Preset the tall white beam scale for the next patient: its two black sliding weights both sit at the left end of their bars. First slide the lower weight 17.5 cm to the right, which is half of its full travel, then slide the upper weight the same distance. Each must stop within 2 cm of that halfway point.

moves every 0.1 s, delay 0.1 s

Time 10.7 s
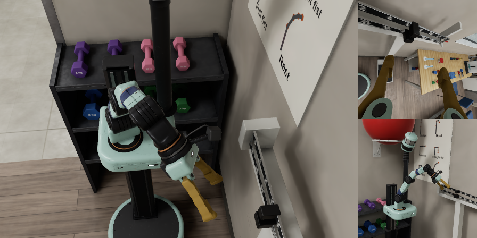C551 R522665329558569458479462410100e470654391

hold
R500500500
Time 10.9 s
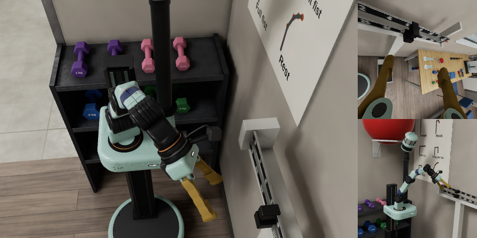C551 R522665329558569458479462410100e470654391

hold
hold
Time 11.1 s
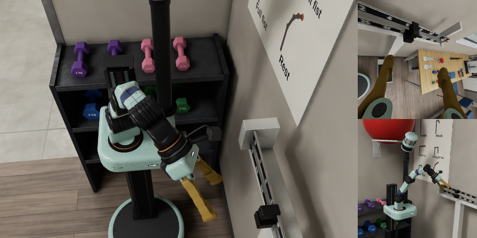C551 R522665329558569458479462410100e470654391

done
